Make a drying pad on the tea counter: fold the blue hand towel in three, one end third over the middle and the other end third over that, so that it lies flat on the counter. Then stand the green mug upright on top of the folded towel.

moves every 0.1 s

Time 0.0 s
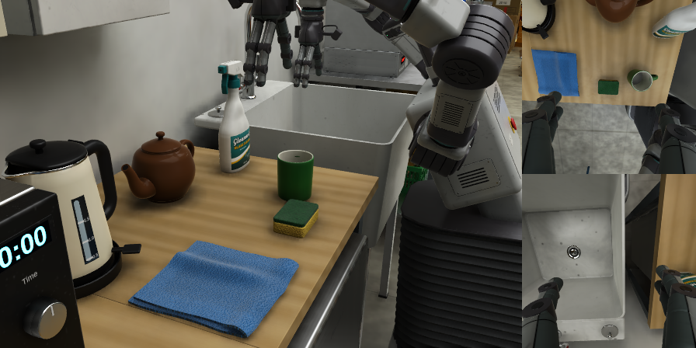C524 R533580595500600500459500409126t500425646i512574647m488574647e596546664 L506550477500600500540500591126t500575645i512426647m488426647e585536451

R502499501 L502498500t500499500i500501500m500501500
L501504496500495500500t500494500i500506500m500506500
R501499500 L498513490500488500500t500488500i500512500m500512500
L496522484500482500500t500489500i500511500m500511500
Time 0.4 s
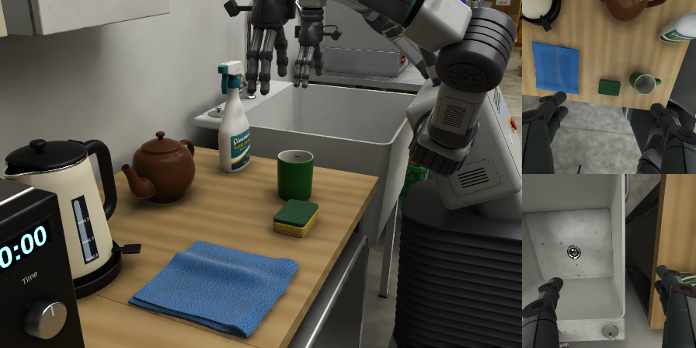C524 R533580595500600500460500409126t500425646i512574647m488574647e596546664 L505555474500600500529500596114t500566646i512435647m488435647e586537449

L496526480500478500500t500491500i500511500m500511500
L495531477500475500500t500493500i500504500m500504500
R502498501 L494533475500473501500t500494500i500504500m500504500
L494536473499470501500i500504500m500504500e504507493
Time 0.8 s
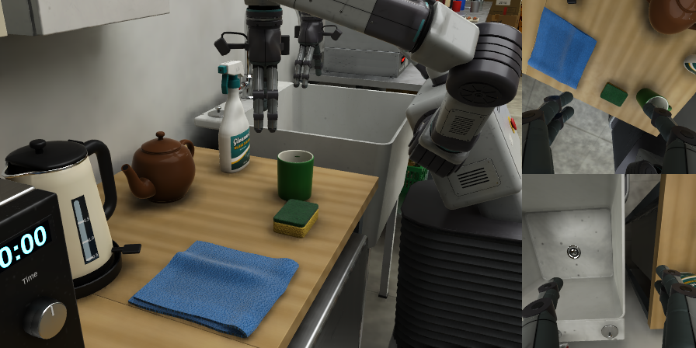C524 R533580595500600500459500409126t500425646i512574647m488574647e596546664 L502569463500600500490500600098t500557646i512442647m488442647e589542444

L494537472499469500500t500497501i500508500m500508500e503505495
L494537473500469500500t500503500i500501500m500501500e501505495
L493538472500468500500t500500499i500501500m500501500
L493537472500469500500t500486500i500510500m500510500
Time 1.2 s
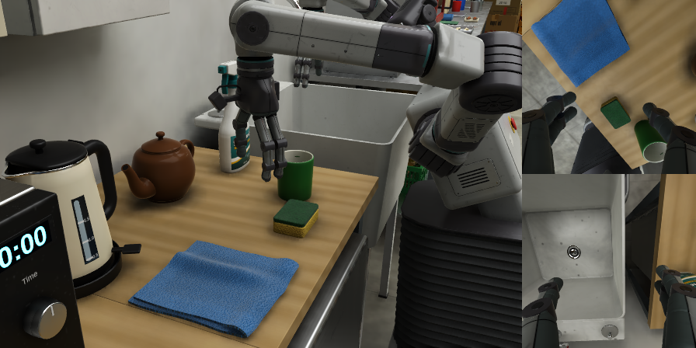C524 R533580595500600500460500409126t500425646i512574647m488574647e596546664 L499585452500600500450500587094t500557646i512446647m488446647e592545441

L493536473499471501500t500498500i500500499m500500499
L494533475499472501500i500497500m500497500
L495531476500474500500t500506499
L496527479500477500500
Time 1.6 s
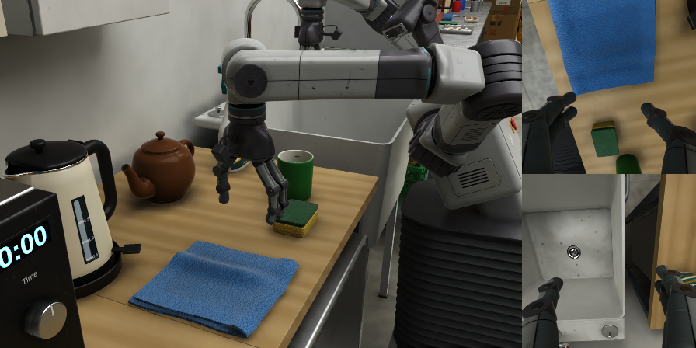C524 R533580595500600500460500409126t500425646i512574647m488574647e596546664 L495602440500600501416500555092t500555646i512446647m488446647e591547440

L496523483499480500500
L498514489499487500500
hold
L501498500500499501500
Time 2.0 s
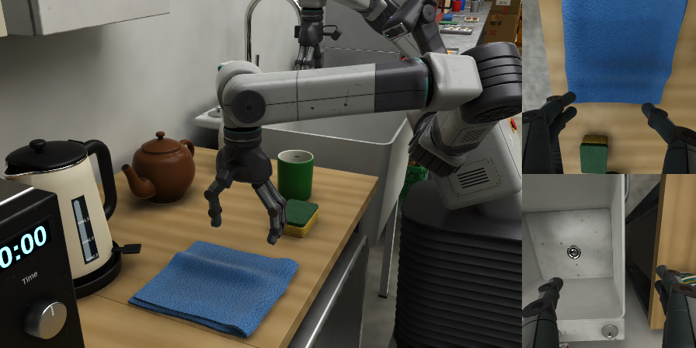C524 R533580595500600500460500409126t500425646i512574647m488574647e596546664 L494608436501600500409500541093t500555645i512446647m488446647e589548439

hold
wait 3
L502497501
hold
L502497501
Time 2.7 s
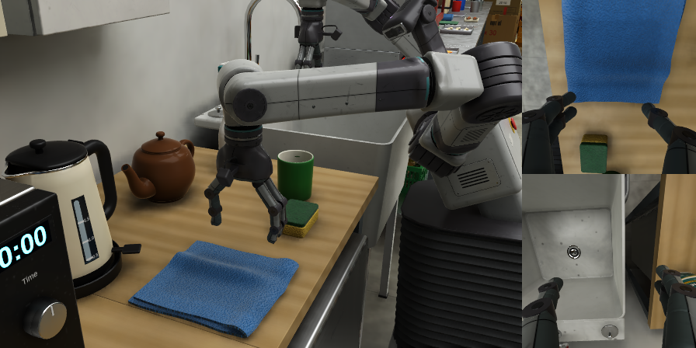C524 R533580595500600500460500409126t500425646i512574647m488574647e596546664 L494607436500600500409500541093t500555645i512446647m488446647e590548439

hold
hold
L501505500
L501513499
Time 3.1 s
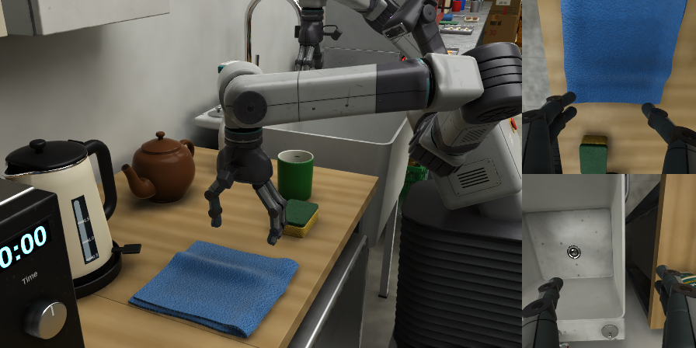C524 R533580595500600500460500409126t500425646i512574647m488574647e596546664 L494609436500600500409500541093t500555645i512446647m488446647e590548439

L501519499
L500521498
L500520498499500499500
L500516499
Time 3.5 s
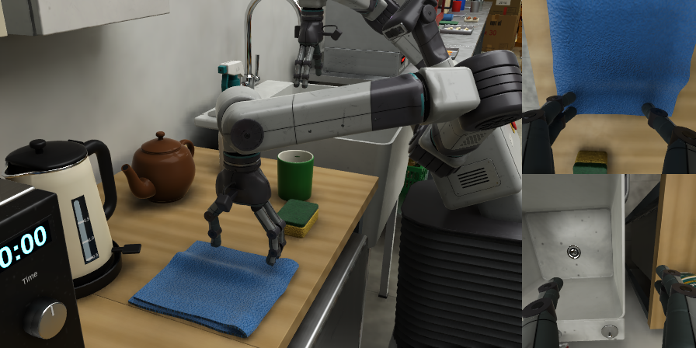C524 R533580595500600500460500409126t500425646i512574647m488574647e596546664 L494618435501600499409501541093t500555645i512446647m488446647e589550437

L501512501
L502508502500501501500
L506503509500503501500
L509499516500506500500
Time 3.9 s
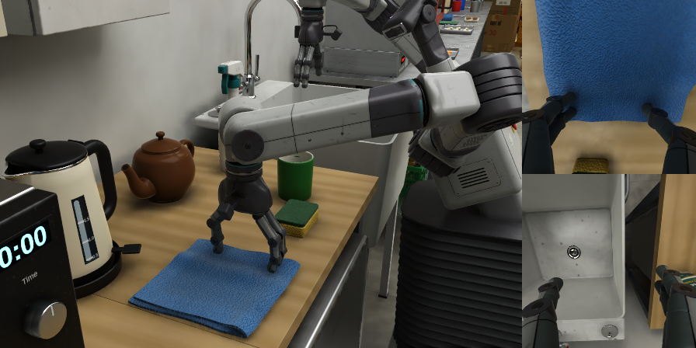C524 R533580595500600500460500409126t500425646i512574647m488574647e596546664 L495622437501600499410501544093t500556645i512446647m488446647e589551437

L509498519500510500500
L507499517500514500500
L503499511500515500500
L501499507500516500500m500500499
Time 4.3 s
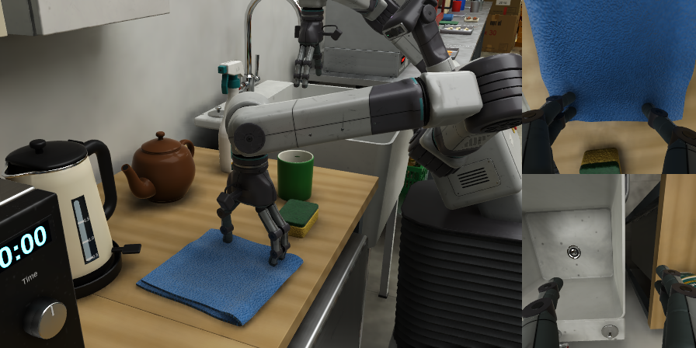C524 R533580595500600500460500409126t500425646i512574647m488574647e596546664 L497622443500600499421501561093t500555645i512445647m488445647e591551437

L500499505501516500500i500501499
L500498504500516500500
L499498503500515500500
L499498504500516500500
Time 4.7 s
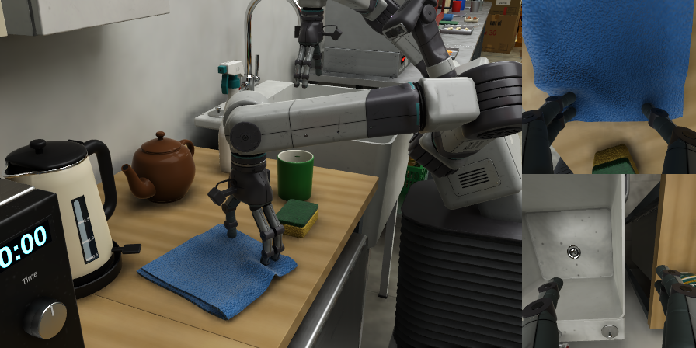C524 R533580595500600500460500409126t500425646i512574647m488574647e596546664 L496622445500600499437501578092t500555645i512446646m488446646e590554435

L499499504500516500500
L500499504500516500500i500500501m500500501
L500498504500516500500
L500498505500516500500
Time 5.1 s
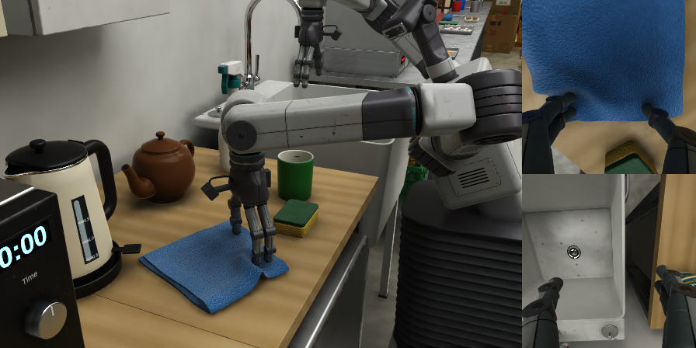C524 R533580595500600500460500409126t500425646i512574647m488574647e596546664 L495622446500600499455501589093t500555645i512446647m488445647e589556434

L499499505500516500500
L499499504500515500500
L500498503500515500500
L500499504500516500500m500501500
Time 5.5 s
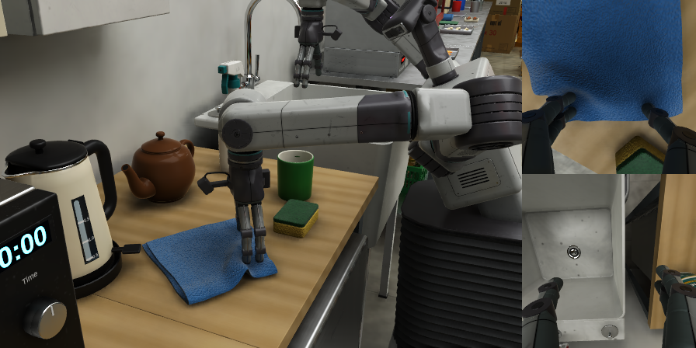C524 R533580595500600500460500409126t500425646i512574647m488574647e596546664 L494622448500600499477501597093t500555645i512446647m488446647e588558433

L500499504500516500500
L500498504500515500500t500501501
L499498504500516501500
L499497504500515501500
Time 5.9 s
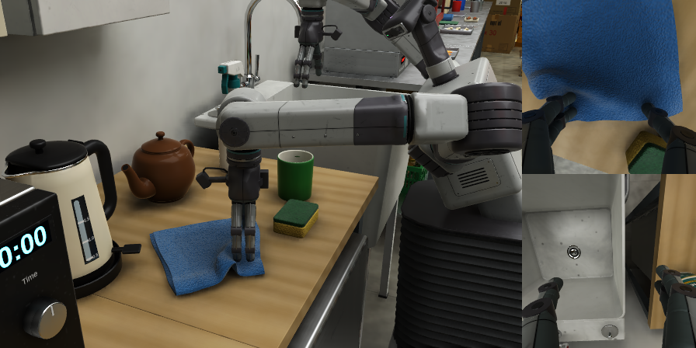C524 R533580595500600500460500409126t500425646i512574647m488574647e596546664 L493622450500600499504501600092t500555646i512446647m488446647e587560432

L501491503500509500500
L501485502t500498500i500502500m500502500
L497481508t500492500i500508500m500508500
L491482516500499500500t500488499i500511500m500511500
